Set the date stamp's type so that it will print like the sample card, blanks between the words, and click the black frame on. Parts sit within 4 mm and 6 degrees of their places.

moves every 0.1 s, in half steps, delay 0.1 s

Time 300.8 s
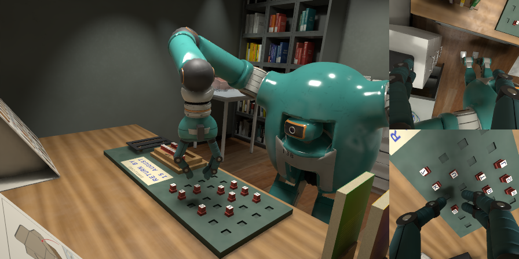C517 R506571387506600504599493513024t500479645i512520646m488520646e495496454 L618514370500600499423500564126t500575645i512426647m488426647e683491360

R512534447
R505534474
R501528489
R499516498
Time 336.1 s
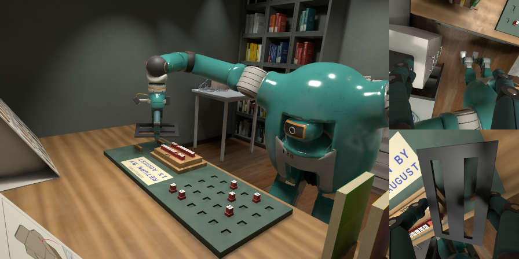C517 R469571473500600500495500600077t500449645i512543646m488544647e492510544 L618514370500600499423500564126t500575645i512426647m488426647e683491360

R526500474500536500500m500499499
R526500474500536500500
R526500474500538500500t500501500
R526500474500538500500
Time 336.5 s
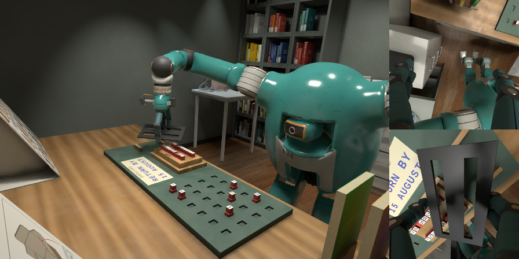C517 R475572467500600500522500597077t500449645i512543646m488543646e490508540 L618514370500600499423500564126t500575645i512426647m488426647e683491360

R524500474500536500500
R524500474500534500500
R526500474498534501500
R526500476498534501500
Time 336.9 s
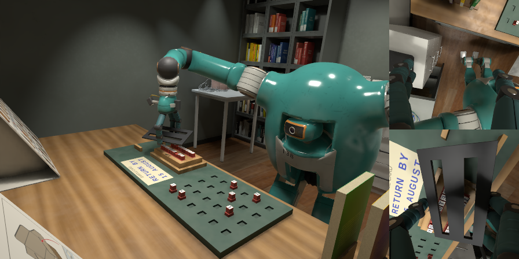C517 R480572461500600500547500588077t500449645i512543646m488543646e488506535 L618514370500600499423500564126t500575645i512426647m488426647e683491360

R526500476500532500500
R524502474500530500500
R524504474500528500500e492484473
R523506477500526500500
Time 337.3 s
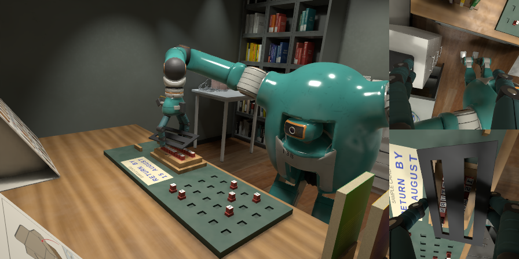C517 R486572456500600500567500575077t500449645i512543646m488543646e486503530 L618514370500600499423500564126t500575645i512426647m488426647e683491360

R518508482500524500500
R512512490499522498500
R506510492499514498500
R501510498500506500500
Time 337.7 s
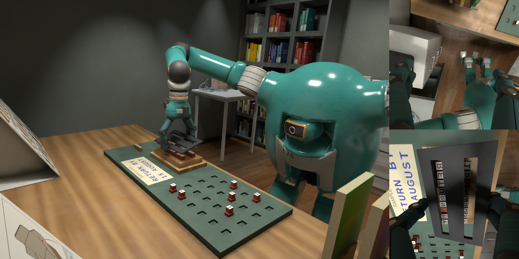C517 R488574453501600500577499564077t500449645i512543646m488543646e485502526 L618514370500600499423500564126t500575645i512426647m488426647e683491360

R500506500
hold
hold
R500496500
R500494500
